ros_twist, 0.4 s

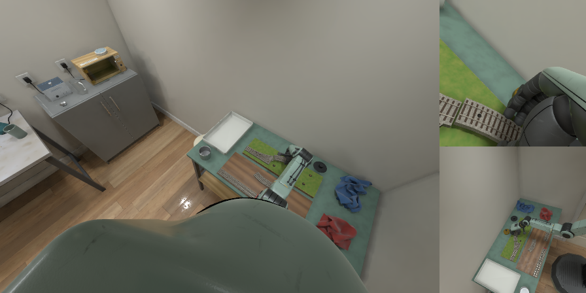R 751 -117 54, 0 0 -100, 100 3 0, 33, tips 19 28 149, 31 80 150, 8 80 149, -13 51 68. Base. Camera 94 33 946, 50 26 -82, 46 -89 0

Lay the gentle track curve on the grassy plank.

twist: {linear: {x: 0.000, y: -0.001, z: -0.006}, angular: {x: 0.00, y: 0.00, z: 0.02}}
gripper: {position: 0.019}
thumb: {thumb_x: 0.000, thumb_y: 0.000, thumb_z: 0.000}
index: {index_x: 0.000, index_y: 0.000, index_z: 0.000}
middle: {middle_x: 0.000, middle_y: 0.000, middle_z: 0.000}
ring: {ring_x: 0.000, ring_y: 0.000, ring_z: 0.000}
cmd_vel: {linear: {x: 0.000, y: 0.000}, angular: {z: 0.000}}
